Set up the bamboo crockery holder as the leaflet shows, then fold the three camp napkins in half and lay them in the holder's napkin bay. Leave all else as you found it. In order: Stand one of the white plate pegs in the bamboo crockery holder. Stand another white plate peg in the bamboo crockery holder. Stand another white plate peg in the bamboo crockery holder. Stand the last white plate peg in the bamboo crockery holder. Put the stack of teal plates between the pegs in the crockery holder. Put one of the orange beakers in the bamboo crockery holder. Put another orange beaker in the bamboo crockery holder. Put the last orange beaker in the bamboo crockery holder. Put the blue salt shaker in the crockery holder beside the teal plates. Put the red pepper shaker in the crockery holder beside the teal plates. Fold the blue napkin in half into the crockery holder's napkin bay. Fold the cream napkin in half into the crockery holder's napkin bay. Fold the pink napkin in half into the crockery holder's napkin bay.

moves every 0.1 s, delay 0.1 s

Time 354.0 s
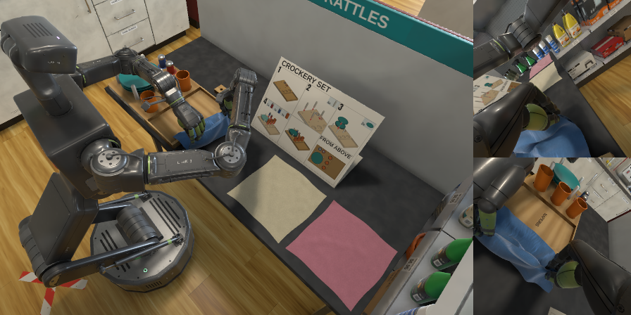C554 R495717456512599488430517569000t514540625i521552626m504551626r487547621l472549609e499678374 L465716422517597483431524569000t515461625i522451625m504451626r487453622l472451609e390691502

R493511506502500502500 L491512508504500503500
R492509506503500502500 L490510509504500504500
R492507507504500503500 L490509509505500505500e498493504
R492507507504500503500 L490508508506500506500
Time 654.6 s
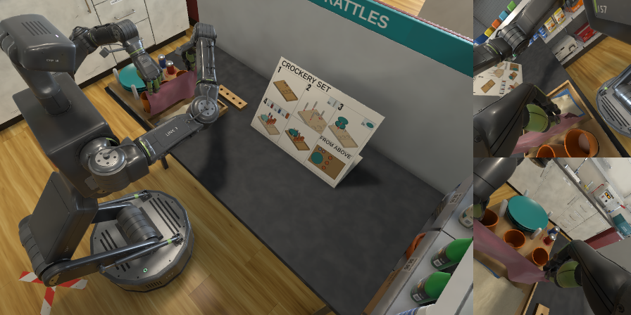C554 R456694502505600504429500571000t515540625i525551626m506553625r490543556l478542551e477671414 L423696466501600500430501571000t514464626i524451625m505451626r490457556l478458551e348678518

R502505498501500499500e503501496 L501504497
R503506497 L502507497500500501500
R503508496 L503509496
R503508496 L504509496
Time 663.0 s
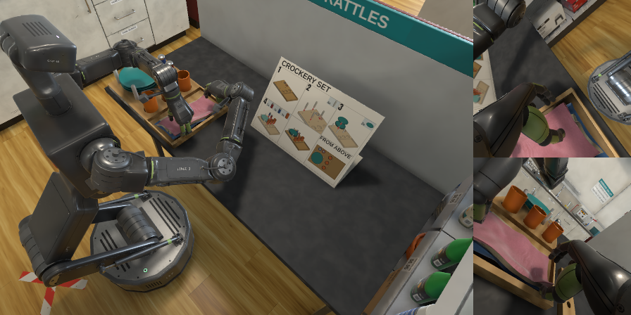C554 R479719479482594528433467566057t515511624i524583625m507583625r490540566l479539559e490698380 L446720443477594523433467566058t515490624i524417625m506417625r490460566l478461559e393682504

R499498500 L499498500
L499498500
hold
hold
R500497499 L500497499
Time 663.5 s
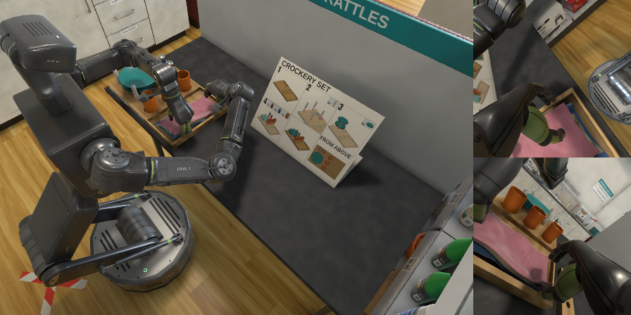C554 R479718479482594528433467566057t515511624i524583625m507583625r490540566l479539559e490698381 L446719443477594523433467566058t515490624i524417625m506417625r490460566l478461559e393681504

R500495499 L500495499
R501493498 L500493498
R501491498 L500492498
R501489498 L501490498
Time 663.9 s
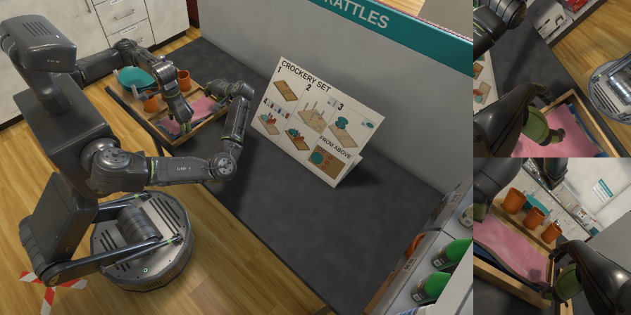C554 R480716478482594528433467566057t515511624i524583625m507583625r490540566l479539559e491697380 L447717442477594523433467566058t515490624i524417625m506417625r490460566l478461559e394680503

R501487497 L501488498
R502487496 L502486497
R502487497 L502487497
R502489497 L501489497
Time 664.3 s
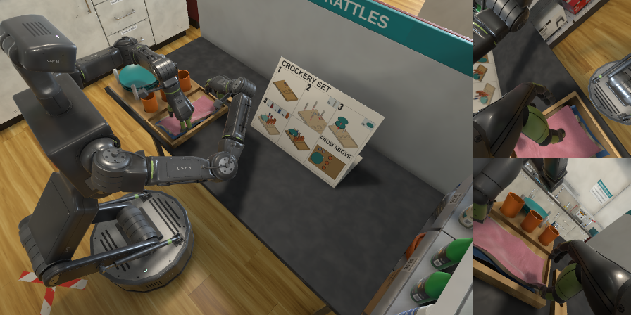C554 R481711477482594528433467566057t515511624i524583625m507583625r490540566l479539559e492695380 L448712441477594523433467566058t515490624i524417625m506417625r490460566l478461559e396677502

R501490498 L500490498
R500492498 L500492499
R500494499 L500495499
L500497499
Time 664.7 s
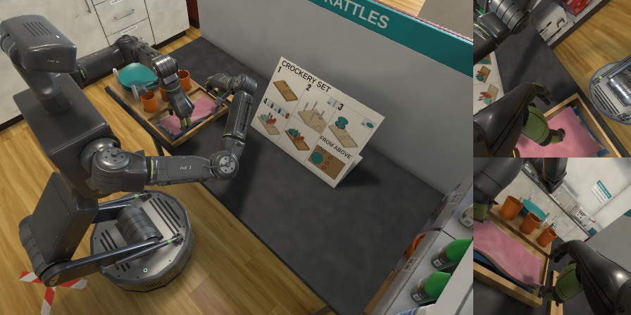C554 R482708476482594528433467566057t515511624i524583625m507583625r490540566l479539559e493694380 L448709441477594523433467566058t515490624i524417625m506417625r490460566l478461559e397675502

R499498500
hold
hold
R498499501
R497500503
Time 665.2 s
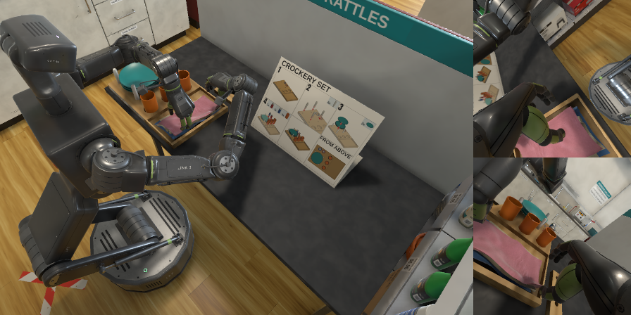C554 R482708477482594528433467566057t515511624i524583625m507583625r490540566l479539559e493694380 L449709441477594523433467566058t515490624i524417625m506417625r490460566l478461559e398675502

R496501506
R495502508
R494502510
R494503511
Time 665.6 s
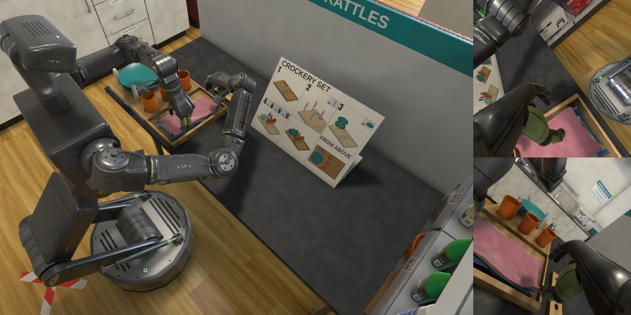C554 R480709480482594528433467566057t515511624i524583625m507583625r490540566l479539559e491694383 L449709441477594523433467566058t515490624i524417625m506417625r490460566l478461559e398675502

R494504511
R494505510
R495505509
R496506507
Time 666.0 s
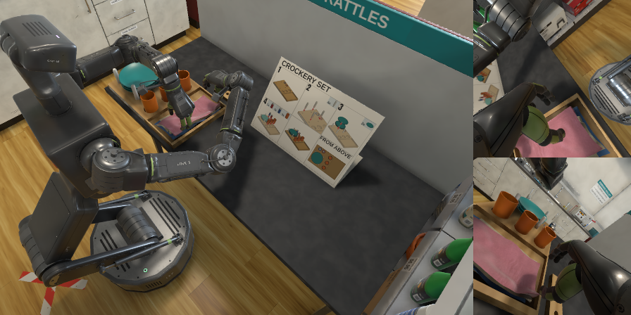C554 R478711484482594528433467566057t515511624i524583625m507583625r490540566l479539559e490694387 L449709441477594523433467566058t515490624i524417625m506417625r490460566l478461559e398675502

R497505504
R498503502
R498501501
hold
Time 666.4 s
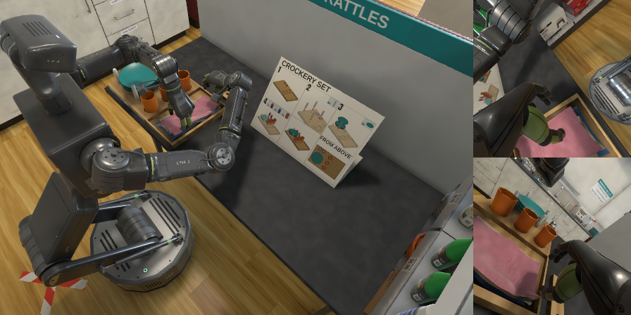C554 R477713486482594528433467566057t515511624i524583625m507583625r490540566l479539559e489695388 L449709441477594523433467566058t515490624i524417625m506417625r490460566l478461559e398675502

hold
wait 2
R499501500
R499503500
R499504499
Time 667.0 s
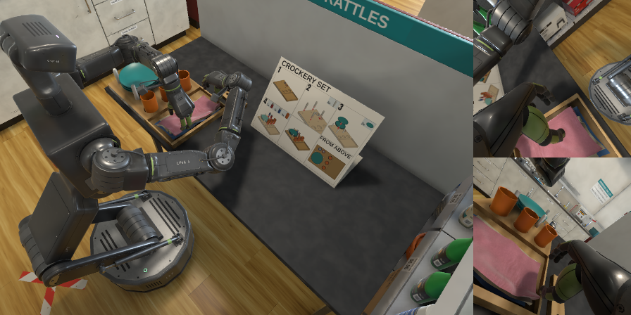C554 R477714486482594528433467566057t515511624i524583625m507583625r490540566l479539559e489695388 L449709441477594523433467566058t515490624i524417625m506417625r490460566l478461559e398675502

R499504499
R499504499
R499503500
R499503500
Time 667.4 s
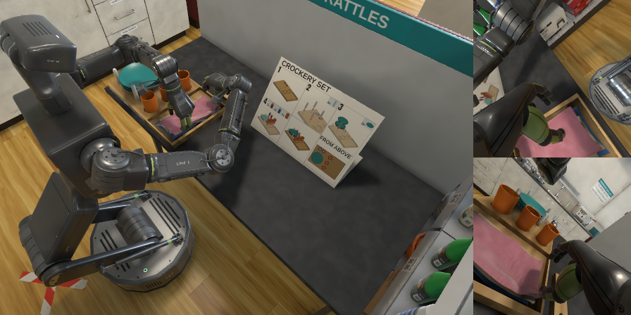C554 R477716486482594528433467566057t515511624i524583625m507583625r490540566l479539559e488696388 L449709441477594523433467566058t515490624i524417625m506417625r490460566l478461559e398675502

R499504500
R499504499
R499503499
R500503500
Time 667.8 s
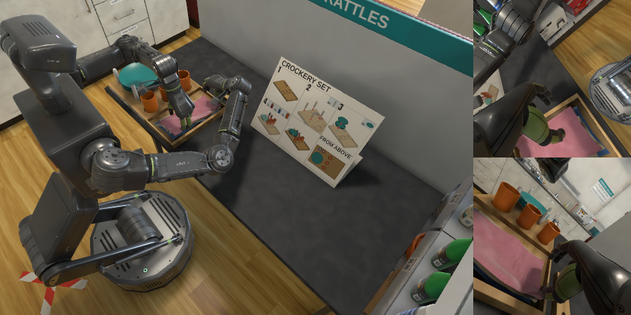C554 R477718486482594528433467566057t515511624i524583625m507583625r490540566l479539559e488697388 L449709441477594523433467566058t515490624i524417625m506417625r490460566l478461559e398675502

R500504500
R499504500
R499503499
R499503499
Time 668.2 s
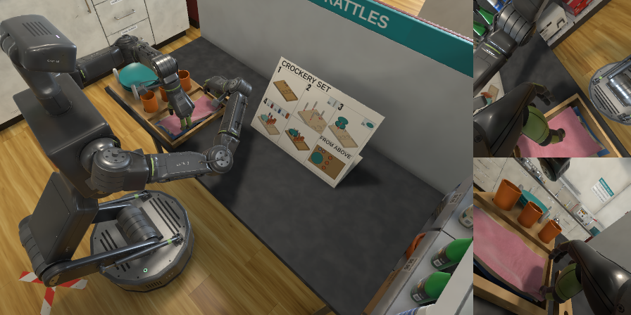C554 R477720486482594528433467566057t515511624i524583625m507583625r490540566l479539559e487698388 L449709441477594523433467566058t515490624i524417625m506417625r490460566l478461559e398675502

R499504499
R499504500
R499504500
R499504499
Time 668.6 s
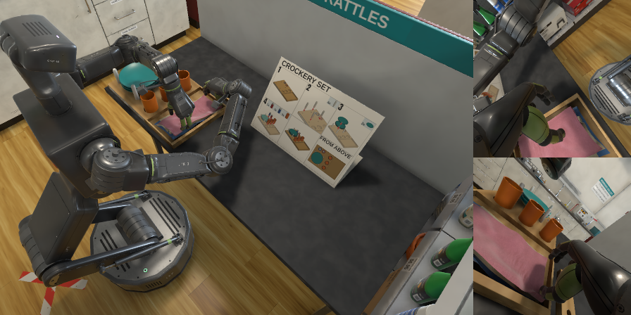C554 R477722486482594528433467566057t515511624i524583625m507583625r490540566l479539559e487699388 L449709441477594523433467566058t515490624i524417625m506417625r490460566l478461559e398675502

hold
R499500499
R499499500
hold
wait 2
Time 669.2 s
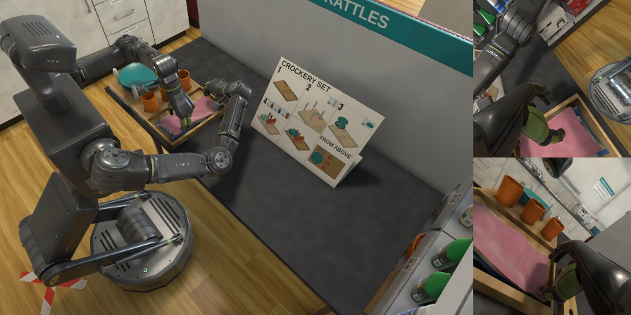C554 R477723486482594528433467566057t515511624i524583625m507583625r490540566l479539559e487700387 L449709441477594523433467566058t515490624i524417625m506417625r490460566l478461559e398675502

R499500499
R499501499e501498500
R500502500e501497500
R500501500
R499502500
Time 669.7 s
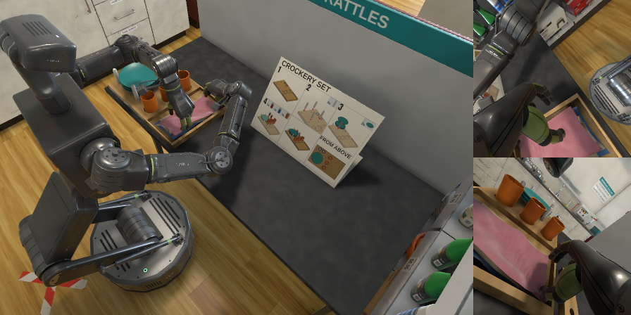C554 R478724486482594528433467566057t515511624i524583625m507583625r490540566l479539559e487699387 L449709441477594523433467566058t515490624i524417625m506417625r490460566l478461559e398675502

R498501499
R499501499
R499501499
hold
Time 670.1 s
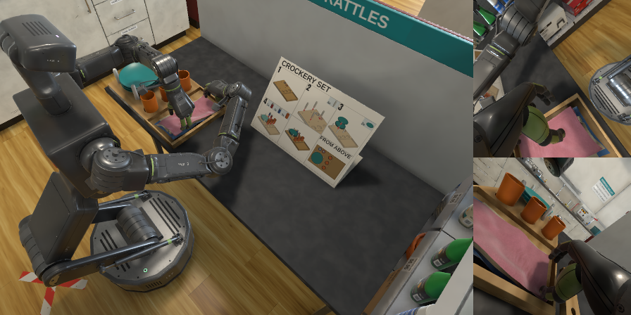C554 R478725486482594528433467566057t515511624i524583625m507583625r490540566l479539559e487699387 L449709441477594523433467566058t515490624i524417625m506417625r490460566l478461559e397675502

R499500500
R499499500t501499500
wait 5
R499497500t501499501
R499495500
R499493500
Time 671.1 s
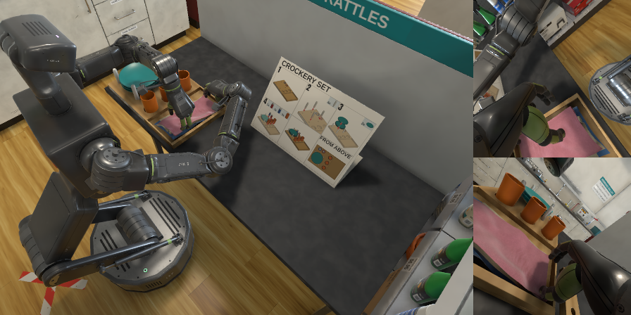C554 R478724486482594528433467566058t515510625i524583625m507583625r490540566l479539559e487699387 L449709441477594523433467566058t515490624i524417625m506417625r490460566l478461559e397675502

R498491500t499500500
R498489500
R499487499
R500486498
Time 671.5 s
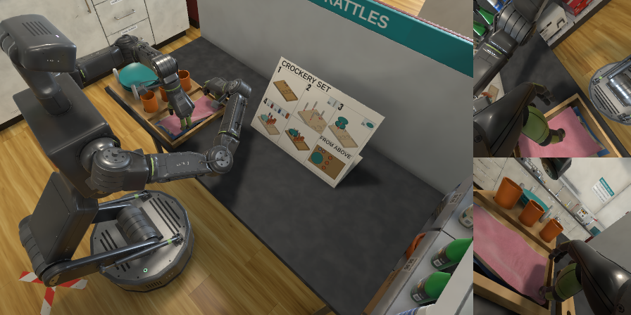C554 R477720486482594528433467566058t515510625i524583625m507583625r490540566l479539559e488698387 L449709441477594523433467566058t515490624i524417625m506417625r490460566l478461559e397675502

R499487497
R499487497
R499487496
R500487496
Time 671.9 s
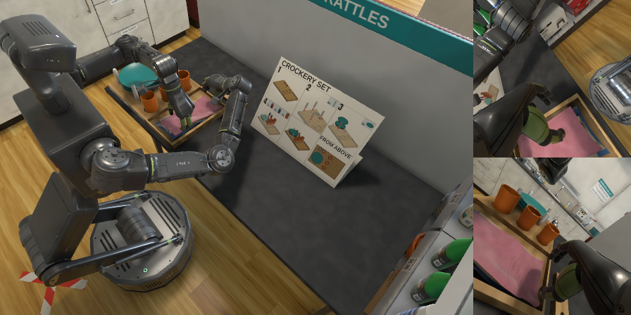C554 R477715485482594528433467566058t515510625i524583625m507583625r490540566l479539559e489696387 L449709441477594523433467566058t515490624i524417625m506417625r490460566l478461559e397675502

R500487496
R499488497
R499491497
R499493498
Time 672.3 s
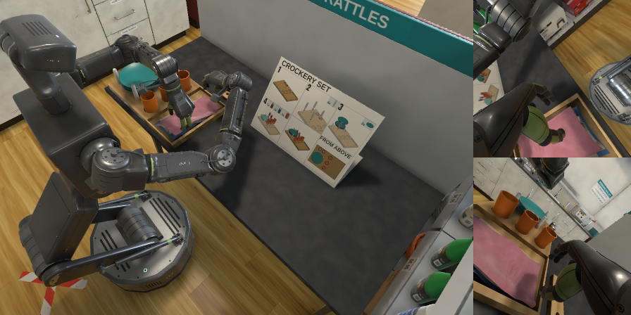C554 R478711483482594528433467566058t515510625i524583625m507583625r490540566l479539559e490694386 L449709441477594523433467566058t515490624i524417625m506417625r490460566l478461559e397675502

R499494499
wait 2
R499499499
hold
Rt500493500i500507500m500507500 L499499500
R501496499t500482499i500519500m500519500 L499500502
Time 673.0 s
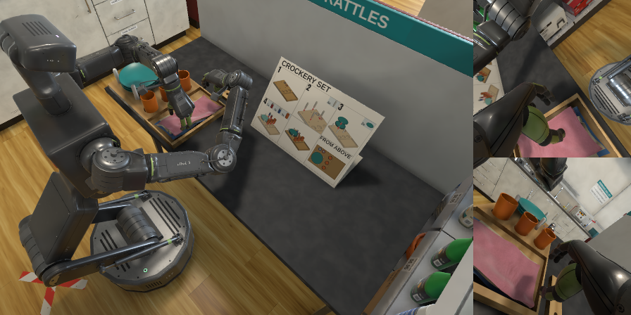C554 R478710483482594528433467566058t515510625i524583625m507583625r490540566l479539559e490694386 L449709441477594523433467566058t515490624i524417625m506417625r490460566l478461559e397675502

R503492498t501479498i500521499m500522500 L500500505
R506488496 L500501508
R508484495i500505499 L500501511
R511480494 L501502514
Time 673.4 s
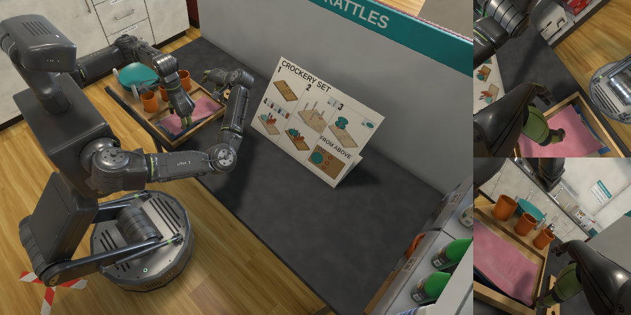C554 R480706482482594528433467566096t515489623i524605625m507606625r490540566l479539559e491691385 L449709443477594523433467566058t515490624i524417625m506417625r490460566l478461559e396676503

R512478493 L502503516
R513476492 L502503517
R513476492 L501503517
R513475493 L501504517
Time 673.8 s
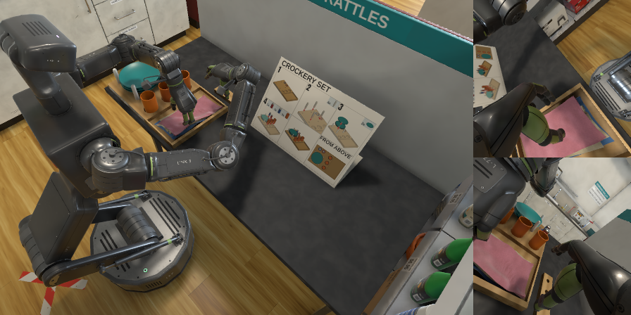C554 R485697479482594528433467566096t516488623i524605625m507606625r490540566l479539559e493686385 L450711450477594523433467566058t515490624i524417625m506417625r490460566l478461559e392677506

R513476493e504483500 L501506517
R511479493e504484500 L501507514
R509483494 L501507512
R507487496 L501505509
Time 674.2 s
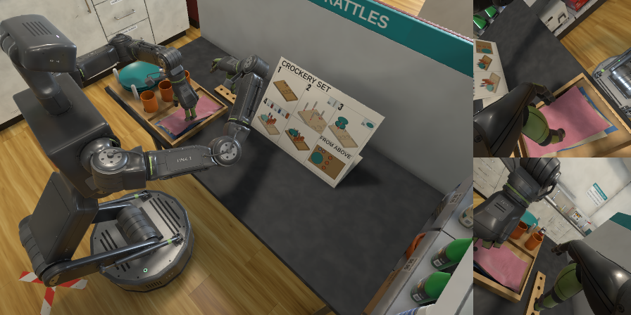C554 R491688476482594528433467566096t516488623i524605625m507606625r490540566l479539559e495680385 L451714457477594523433467566058t515490624i524417625m506417625r490460566l478461559e388679507

R504491497 L500504506
R502494498
R500497499 L499500501
hold
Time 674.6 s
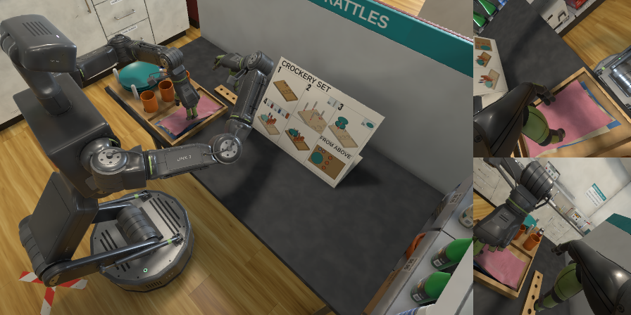C554 R493685475482594528433467566096t516488623i524605625m507606625r490540566l479539559e495678385 L451715460477594523433467566058t515490624i524417625m506417625r490460566l478461559e388679508

hold
hold
L499501499
L499502499
L499503499
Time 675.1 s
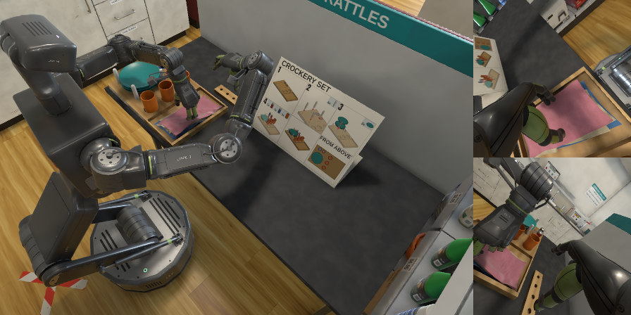C554 R493685476482594528433467566096t516488623i524605625m507606625r490540566l479539559e495678385 L451716460477594523433467566058t515490624i524417625m506417625r490460566l478461559e387679508

L499504500
L499504500
L499503500
L499503500
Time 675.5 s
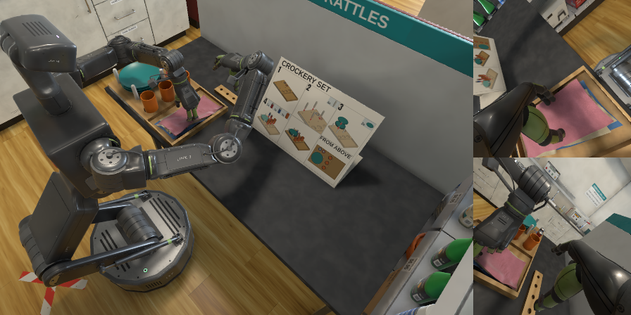C554 R493685476482594528433467566096t516488623i524605625m507606625r490540566l479539559e495678385 L451718460477594523433467566058t515490624i524417625m506417625r490460566l478461559e387681508

L499504500
L499504499
L499503499
L499503499
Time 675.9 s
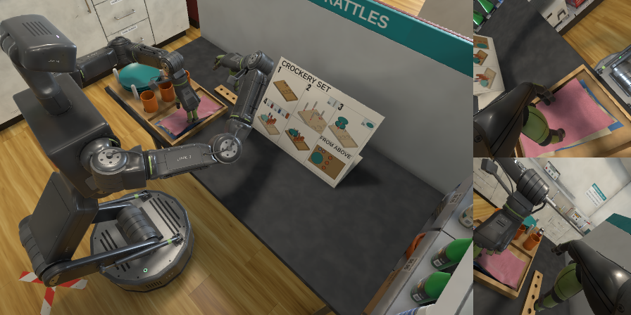C554 R493685476482594528433467566096t516488623i524605625m507606625r490540566l479539559e495678385 L451720460477594523433467566058t515490624i524417625m506417625r490460566l478461559e387681508

L499503500
L499504500
L499504500
L499503499
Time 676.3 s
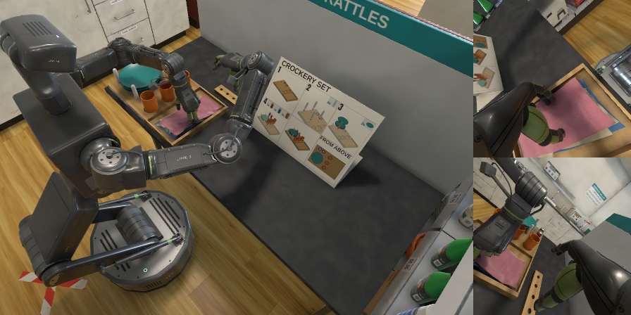C554 R493685476482594528433467566096t516488623i524605625m507606625r490540566l479539559e495678385 L451722460477594523433467566058t515490624i524417625m506417625r490460566l478461559e386683507

L499503499
L499504499
L499504500
L500503500
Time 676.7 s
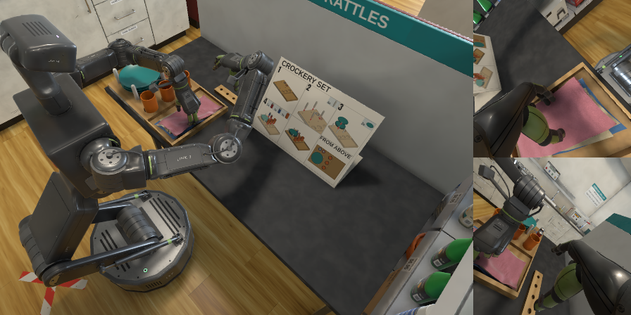C554 R493685476482594528433467566096t516488623i524605625m507606625r490540566l479539559e495678385 L451724459477594523433467566058t515490624i524417625m506417625r490460566l478461559e386684507

L500503500
L499504499
L499504500
L499502500
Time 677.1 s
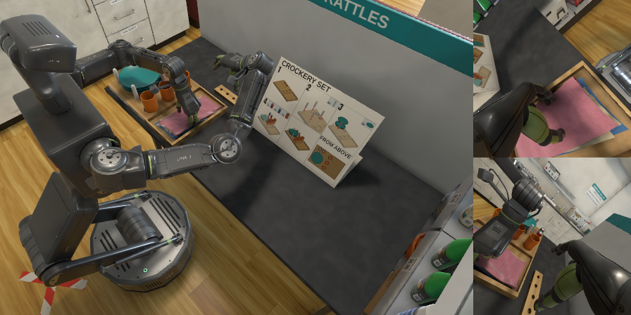C554 R493685476482594528433467566096t516488623i524605625m507606625r490540566l479539559e495678385 L451726460477594523433467566058t515490624i524417625m507417625r490460566l478461559e386685507

hold
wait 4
L499497500
L499494500
L499492500
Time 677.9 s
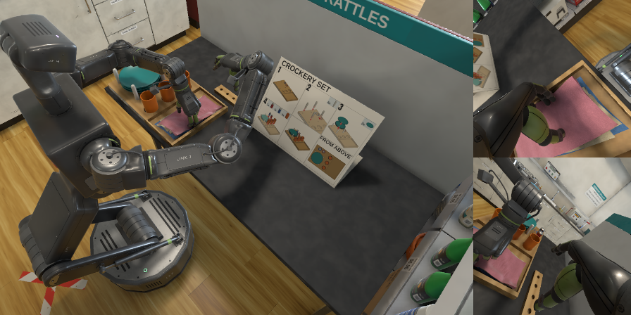C554 R493685476482594528433467566096t516488623i524605625m507606625r490540566l479539559e495678385 L451725460477594523433467566058t515490624i524417625m507417625r490460566l478461559e386684507

L498490500
L498487499
L498485498
L499484496
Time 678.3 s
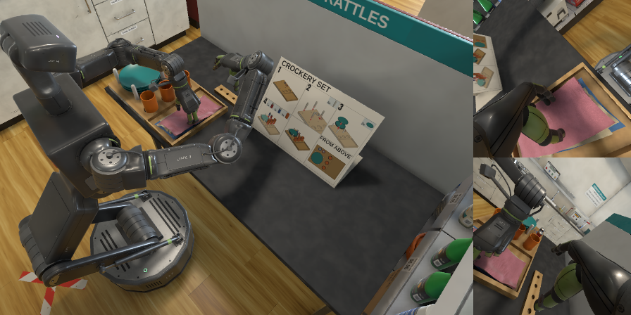C554 R493685476482594528433467566096t516488623i524605625m507606625r490540566l479539559e495678385 L451721460477594523433467566058t515490624i524417625m507417625r490460566l478461559e387682508

L499484495
L498485495
L498485495
L499485495
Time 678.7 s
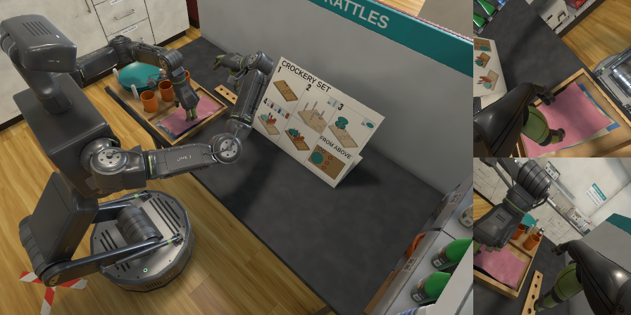C554 R493685476482594528433467566096t516488623i524605625m507606625r490540566l479539559e495678385 L450715458477594523433467566058t515490624i524417625m507417625r490460566l478461559e388679507

L499485495
L498486495
L498489496
L499492497
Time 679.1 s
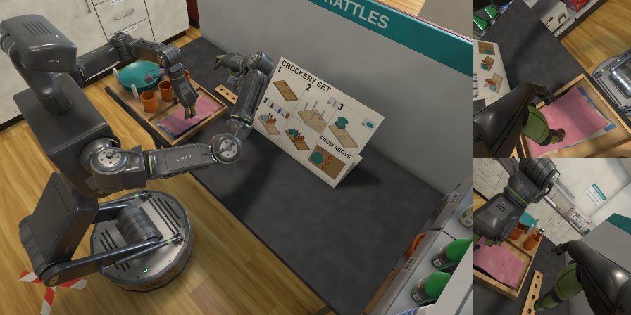C554 R493685475482594528433467566096t516488623i524605625m507606625r490540566l479539559e495678385 L450709456477594523433467566058t515490624i524417625m507417625r490460566l478461559e390676507

L499494498
L499496499
hold
hold
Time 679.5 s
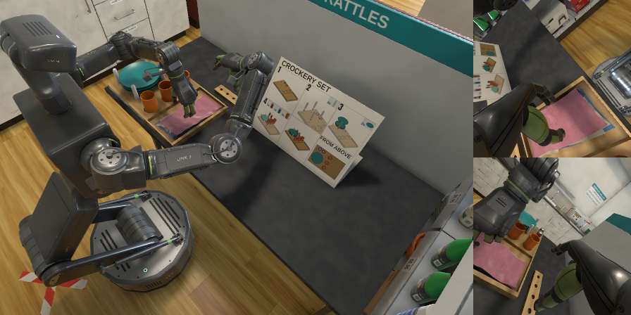C554 R493685476482594528433467566096t516488623i524605625m507606625r490540566l479539559e495678385 L450707455477594523433467566058t515490624i524417625m507417625r490460566l478461559e391675506

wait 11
R498498497 L498495496t500509500i500491500m500491500
R498497494 L496491493t500517501i500480500m500479501
R499495491 L495487488t501518500m500478500e505490498
R498494489 L493484485t500514498
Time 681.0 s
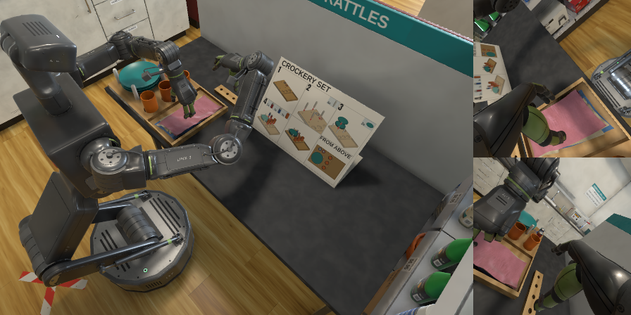C554 R493684474482594528433467566096t516488623i524605625m507606625r490540566l479539559e496678384 L449705453477594523433467566085t515502625i524402626m507403626r490460566l478461559e392673506

R498492486 L492479481i500495499
R498491484 L491476478
R498490483 L490474476
R498491482 L490474477
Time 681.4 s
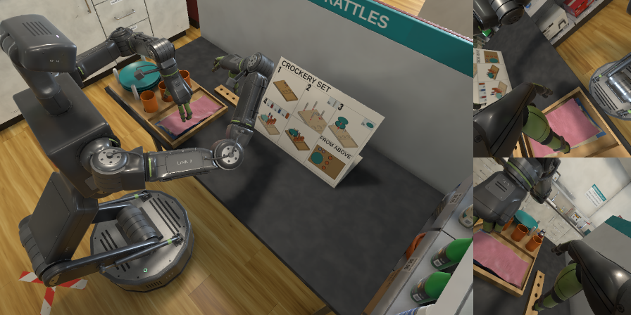C554 R493681468482594528433467566096t516488623i524605625m507606625r490540566l479539559e497679378 L446696445477594523433467566096t515512623i524394624m507394625r490460566l478461559e397667503

R497492483 L490474477
R497492483 L490474477e510473490
R498491483 L490474477e507468491
R498491483 L490475477e506472491
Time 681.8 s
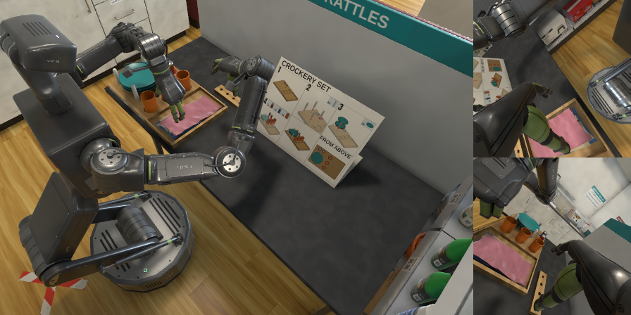C554 R492678460482594528433467566096t516488623i524605625m507606625r490540566l479539559e499679372 L443685435477594524433467566096t515512623i524394624m507394625r490460566l478461559e401656499

R498492486 L491478480e504474491
R498493488 L493481484e501474492
R498494491 L494486489e500480494
R497496494 L495490492
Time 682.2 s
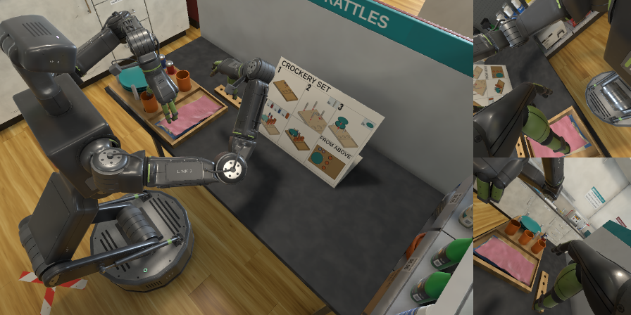C554 R492675454482594528433467566096t516488623i524605625m507606625r490540566l479539559e499679368 L440677427477594524433467566096t515512623i524394624m507394625r490460566l478461559e402646496

R498498497 L497494495
hold
hold
hold
